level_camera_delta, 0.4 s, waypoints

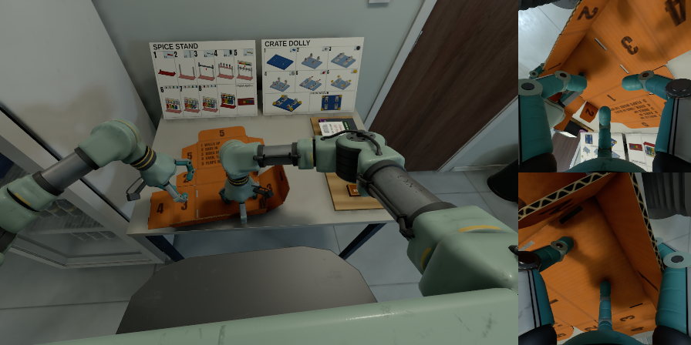R -57 666 350, 0 100 -3, -77 -2 -64, 87, tips 0 -53 147, 45 26 147, -42 26 146. L -225 573 359, 34 94 6, -94 34 10, 50, tips 0 33 135, 29 -17 134, -28 -16 133. Base. Head -6 54. Camera 684, 0 81 59, 100 0 0

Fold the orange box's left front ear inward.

R502514500498500498505t500500500i497499499m489501502 L510494410493477460499t500500499i501500500m500500501 B500501500
